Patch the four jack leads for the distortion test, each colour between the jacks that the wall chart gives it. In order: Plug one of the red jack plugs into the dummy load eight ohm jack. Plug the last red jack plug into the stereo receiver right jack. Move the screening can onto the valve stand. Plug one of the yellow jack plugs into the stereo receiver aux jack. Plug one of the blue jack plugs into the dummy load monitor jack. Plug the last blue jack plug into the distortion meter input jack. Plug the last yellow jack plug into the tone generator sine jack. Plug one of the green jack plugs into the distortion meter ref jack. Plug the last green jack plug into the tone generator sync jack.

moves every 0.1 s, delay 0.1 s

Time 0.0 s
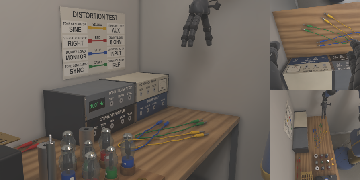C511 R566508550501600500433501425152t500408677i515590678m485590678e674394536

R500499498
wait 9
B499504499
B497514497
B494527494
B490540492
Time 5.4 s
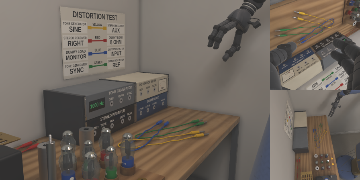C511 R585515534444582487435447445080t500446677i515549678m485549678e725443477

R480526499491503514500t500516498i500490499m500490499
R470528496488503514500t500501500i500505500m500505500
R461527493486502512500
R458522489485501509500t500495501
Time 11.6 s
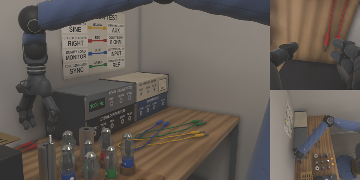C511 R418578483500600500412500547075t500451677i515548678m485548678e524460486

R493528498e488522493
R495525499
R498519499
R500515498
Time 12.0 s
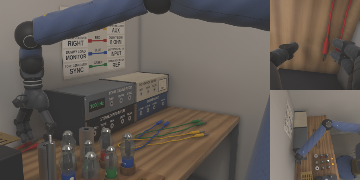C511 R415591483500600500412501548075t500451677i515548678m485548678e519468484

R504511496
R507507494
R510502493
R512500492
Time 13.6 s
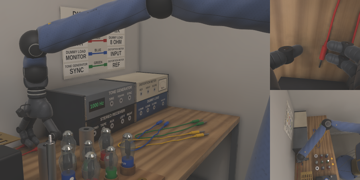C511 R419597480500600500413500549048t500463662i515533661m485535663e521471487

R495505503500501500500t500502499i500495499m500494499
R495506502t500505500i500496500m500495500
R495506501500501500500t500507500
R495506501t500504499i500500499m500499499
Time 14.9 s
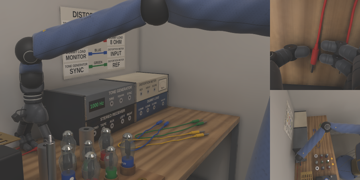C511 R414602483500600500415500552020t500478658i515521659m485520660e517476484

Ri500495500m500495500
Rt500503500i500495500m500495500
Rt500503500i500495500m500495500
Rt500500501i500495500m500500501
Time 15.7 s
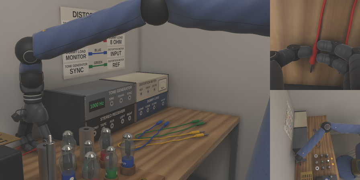C511 R414602483500600500415500552007t500484658i515513660m485513660e517476484

R501494498500499500500t500514492
R501487499500498500500t500512494i500490495
R501479499500497500500t500510495i500491496m500490495
R501474498500496499500t500508496i500493496m500492496
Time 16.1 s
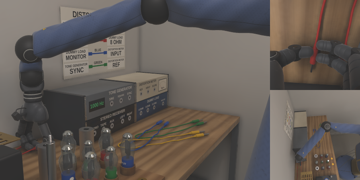C511 R414599483499600500414500551004t500485657i515512660m485512660e518474484

R502471497500496499500t500506497i500494497m500493497e499483494
R504468496500497500500t500504499i500496498m500495498e501479496
R506462496500497500500t500502500i500497499m500496499
R507457495
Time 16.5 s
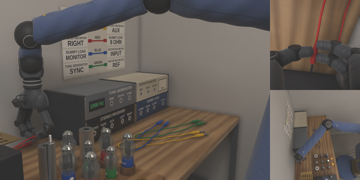C511 R415587483500600500411500546005t500485658i515512660m485513661e520465484

R508452494500499499500m500496498
R509449494500499499500t500504498e508471496
R514448494e513468499
R522449495500498499500e519461500
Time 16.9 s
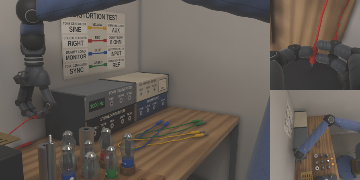C511 R417570481500600500410500544005t500484659i515512660m485512661e525452485

R533458498500496499500e528459505
R544468502500494499500e537465514
R552482506499492499500e543478524
R555492508499491499500e545487529
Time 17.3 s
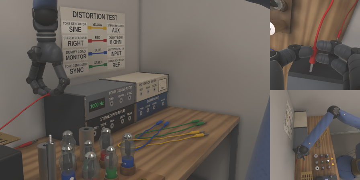C511 R432549481500600501408499539005t500484659i515512660m485512661e539434488

R556498509499491499500e545491528
R555500509499491499500e545493526
R554501510500491499500e544495523
R552501512500491499500t500505498i500496498m500496498e543496521
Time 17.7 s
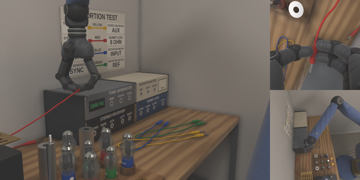C511 R456547485499600500403499526004t500485659i515512660m485512660e560428501

R550501513499491499500e542498519
R548501515500491499500t500506497i500495498m500495498e541499517
R546504518500490499500e540508520
R542506522500488499500t500507496i500494497m500494497
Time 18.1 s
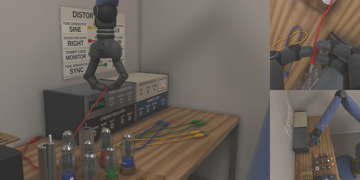C511 R478548491499600500401499512004t500485659i515511660m485512660e581426509

R538510528500487499500
R535513531500486499500
R531516535500485499500t500508495m500493496e528509511
R527517537500484499500e524509509
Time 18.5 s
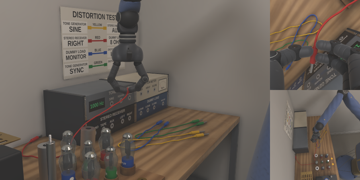C511 R495553503499600500400499493003t500485659i515511660m485512660e598430517

R526518538500483499500t500509495i500493496m500492496e523510509
R527519538501483500500e525519513
R528519538501483500500t500510494i500492496m500491496
R528519538501483500500e526526514
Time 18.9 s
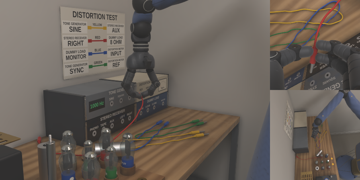C511 R507561520500600499405500468003t500485659i515511660m485512660e609435521

R527518537501484500500e526529514
R528519538501484500500t500511493i500491495m500490495e524523510
R528519538500483500500e521518507
R527518537501483500500t500512492e522525509
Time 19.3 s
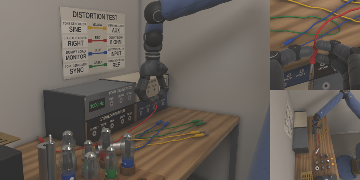C511 R520571537500600499416499446003t500485659i515511660m485511660e621445526

R527518537501483500500e521526509
R527519538501483500500t500513492i500490494m500489494
R525518538501484500500e515522506
R523518536501485500500t500514491m500488494e513525506
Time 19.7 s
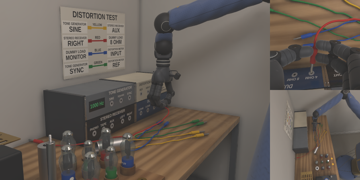C511 R532580554500600499433499426003t500485659i515510660m485511660e631453529

R518519534501486500500e505521505
R510518532501488500500t500515490i500489493m500487493e496522506
R497516525501492500500e488525507
R487515517
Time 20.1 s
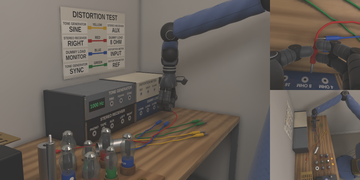C511 R540588570500600499450499413003t500485659i515510660m485511661e634462531

R484511510502499500500
R488506506
R494502502501500500500
hold
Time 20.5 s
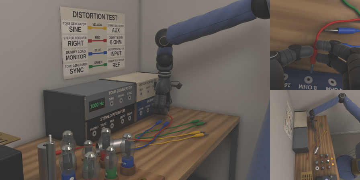C511 R535594576500600500453500412003t500485659i515510660m485511661e627468532

R500498499
hold
hold
hold
R499498498
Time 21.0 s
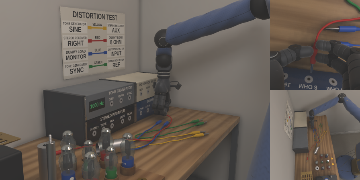C511 R534595576500600500453500412003t500485659i515510660m485511661e626468533

hold
hold
hold
R498498501
R496498504
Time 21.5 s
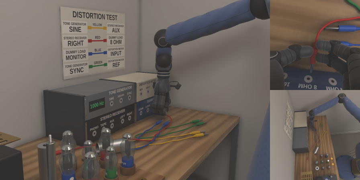C511 R534595576500600500453500412003t500485659i515510660m485511661e626468533

R495499505500499500500
R495499505
R495498504
R495498503
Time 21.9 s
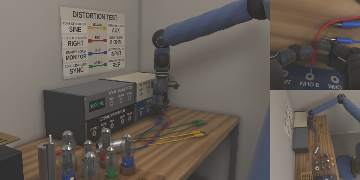C511 R532595579500600499454499411003t500485659i515510660m485511661e623468533

R495498502501500500500
R495497501
R495497501
R496497501
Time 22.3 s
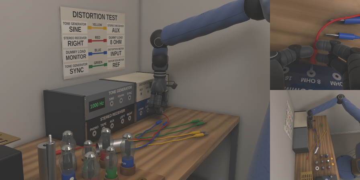C511 R530595580500600500454500411003t500485659i515510660m485511661e620469533

R497495501
R497493500
R498495500
R498497499t500516489i500489494m500487492
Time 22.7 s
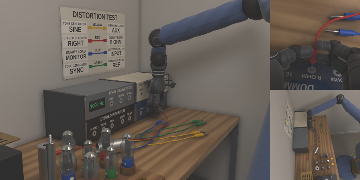C511 R529594581500600500454500411003t500485659i515510660m485511661e619468533

R499498499
hold
hold
hold
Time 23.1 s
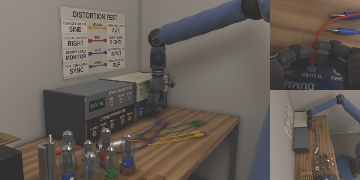C511 R528594582500600500454500411003t500485659i515510660m485511661e618468532

R498497499500501501500
R497496500
R496496501500501500500
R495496501
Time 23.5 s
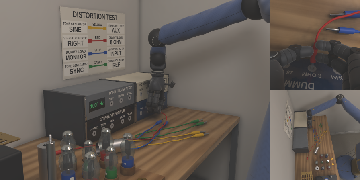C511 R528594582500600500453499412003t500485659i515510660m485511661e618469533

R494497502i500487493m500485492
R494497502
hold
hold
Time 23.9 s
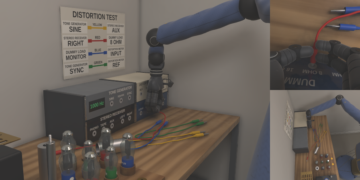C511 R526593583500600499452500412003t500485659i515510660m485511661e615469532

hold
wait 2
R499498499501500501500t500511492i500492495m500491494
R500500499502501502500t500501497i500502498m500501497
R500502499502503503500t500494500i500509500m500508499e507504501
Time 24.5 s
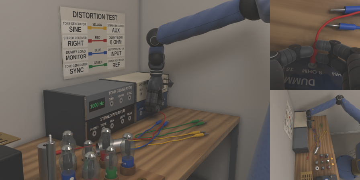C511 R526593583500600500452500412003t500485659i515510660m485511661e616469532

R500502498t500492500i500510500m500509499
Rt500492501i500509501m500509500
Rt500497500i500504500m500504500
Rm500501501
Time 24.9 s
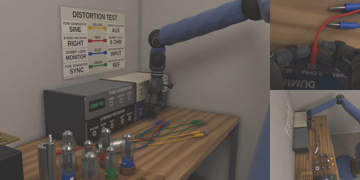C511 R526595583497600501450500414020t500478659i515520660m485521660e618469533

Rt500501500
Rm500499500
R501498499
hold
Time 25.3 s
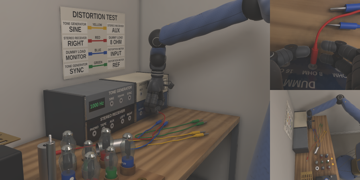C511 R526595583497600501450500414020t500478659i515520660m485521660e619469533

R501498499
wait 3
Rt500505500i500496500m500495500
hold
Ri500496500m500495500
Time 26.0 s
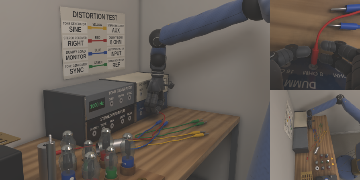C511 R526594583497600501450500414015t500481659i515519660m485518660e619469533

Rt500503500i500496500m500495500
Rt500503500i500496500m500498500
Rt500500499i500496501m500501500
Rt500498499i500496500
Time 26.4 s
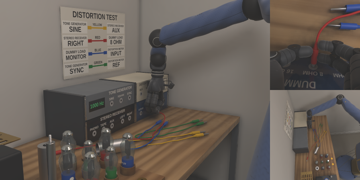C511 R526594583497600501450500414008t500484659i515514660m485515661e619469533

Rt500500499i500500499m500499499
Rt500509496i500495497m500492497
Rt500516491i500489493m500486493
Rt500519488i500485492m500483491
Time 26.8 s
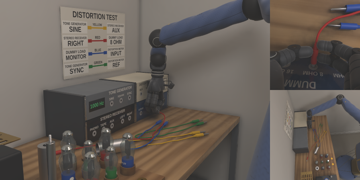C511 R526595583497600501450500414005t500485658i515512659m485514660e619469533

Rt500516490i500487493m500485492
Rt500513492i500489494m500487494
Rt500514492
Rt500513492m500488494
Rt500511494i500491496m500489495
Rt500509495i500493497m500491496
R499498500t500507497i500494498m500493497
R496498502t500505498i500496498m500495498
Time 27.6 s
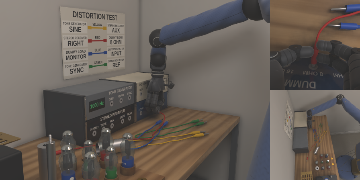C511 R526594583497600501450500414004t500486658i515512660m485514660e619469533

R493497503t500502499i500498499m500496499
R491498504
R490499505t500503499i500497499m500495498
R487499507
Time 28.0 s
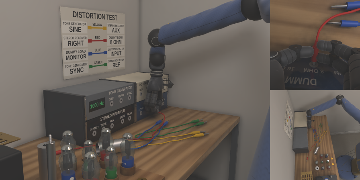C511 R525594584498600501450500414004t500486658i515512660m485514660e617469533

R486499508501500501500t500504498i500496498
Ri500495498
R495499502t500505497m500494497
R500499499i500494498m500493497
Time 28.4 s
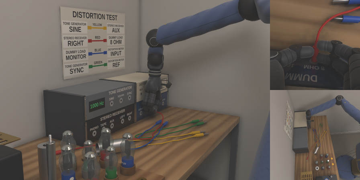C511 R523594585497600502450500413004t500487658i515513659m485514660e614470532

R501499498t500506497
hold
hold
R492499503t500507496i500493498m500492497
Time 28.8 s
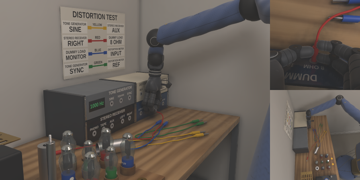C511 R523594585497600502450500413004t500486658i515512659m485514660e616470533

R487499506
R486499507t500508495i500492497m500492496
hold
R494499504t500509494i500491496m500491495
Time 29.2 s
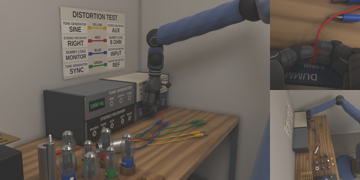C511 R523594585496600502450500414004t500487658i515513660m485514660e614470532

R498499501
R498499500
R497499500t500510494m500490495
hold
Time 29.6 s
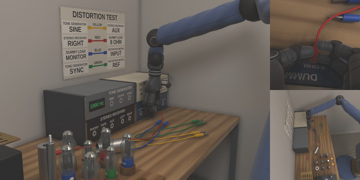C511 R523594585496600502450500413003t500487658i515512659m485513660e615470533

Rt500511493i500490495m500489494
R496499500t500509495i500492497m500491496
R498499499t500503498i500497499m500497499
R500499498t500499500i500501500m500501500
Rt500498500i500502500m500502500e493498499
R501498498t500496500i500504500m500504500
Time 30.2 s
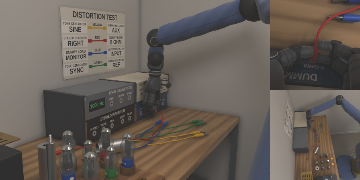C511 R523594585496600502450500414004t500486658i515512659m485514660e616470533

R501493497t500495500i500505500m500504500
R503487494t500491500i500508500m500507500
R500480485500498499500t500494501i500506501
R496477474500495499500
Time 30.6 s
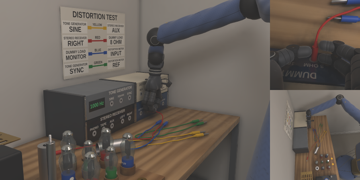C511 R524592584496600502450500414015t500480658i515518659m485519660e617468532

R490479463499493499500i500502501m500501500
R485483456499491499500
R482486451500490499500i500501500
R480487449500490499500e489490497
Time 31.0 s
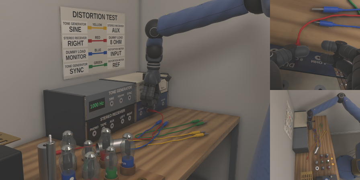C511 R520583570497600501459500409022t500477659i515521660m485522660e619462531

R479486448499489499500e486488496
R480486447499489499500e484489496
R480487447499489499500e483491496
R479487448499489500500e482492496
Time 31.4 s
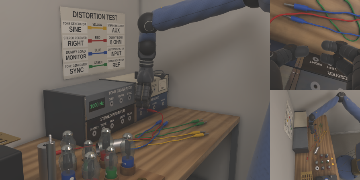C511 R511578548498600502474501403023t500477659i515522660m485522660e614457529

R479487448499489500500e481493496
R480486447499489499500e478492495
R480487447499490499500e476492494
R479487447499489499500e474491492
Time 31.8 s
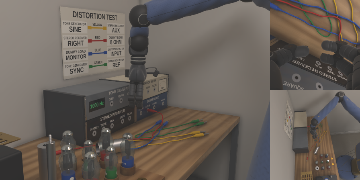C511 R502573526498600501490501400023t500477659i515522660m485522660e606452527

R480487448499489499500e473491491
R480486448499489500500e474491491
R480486448500489500500e471491490
R480487448500489499500e468491488
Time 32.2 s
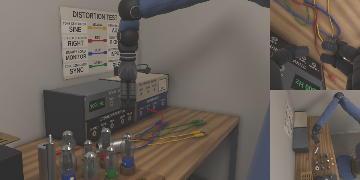C511 R492567504499600500507500400023t500477659i515522660m485522660e594446523

R476487448499489499500e465492486
R472488451499488499500e463492484
R465490458500487500500e459493481
R458492466500486500500e456496478
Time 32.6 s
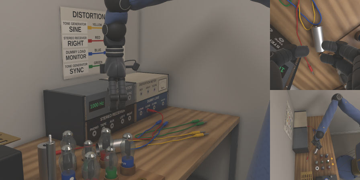C511 R482562482500600500524500403023t500477659i515522660m485522660e578441516

R451495477499485500500e454499476
R446497486500484500500
R445501492500485501500
R446508495500486501500
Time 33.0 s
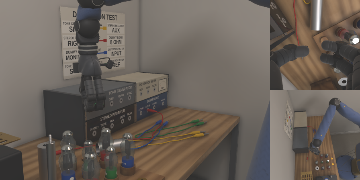C511 R461560472501600500545500411023t500477659i515522660m485522660e558439505

R453519500500489501500
R461528504501493501500
R474532507501497501500e475524491
R485530508e484521496
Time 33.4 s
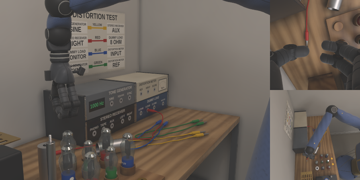C511 R440568472501600500559499420023t500477659i515522660m485522660e540446495

R492522506
R495514503
R497506501
hold
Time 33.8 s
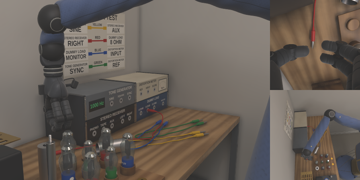C511 R435578475501600500560500420023t500477659i515522660m485522660e535452494

hold
hold
R502505500501502501500
R503512501501504502500
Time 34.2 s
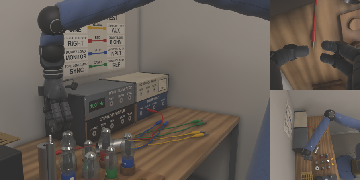C511 R435579475500600500560500420023t500477659i515522660m485522660e535452494

R505521504503507502500
R506526506504510502500
R506530505504510503500
R505528504503509503500e499519506
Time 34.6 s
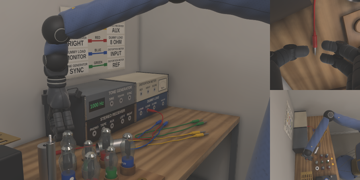C511 R437588477498600504551505414023t500477659i515522660m485522660e536458497

R504524502502506501500
R502517500
R501514499
R500510499501500501500
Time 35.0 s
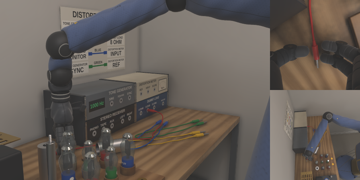C511 R438599478496600507543508410023t500477659i515522660m485522660e535464499

R500505499
hold
Rm500501501
hold
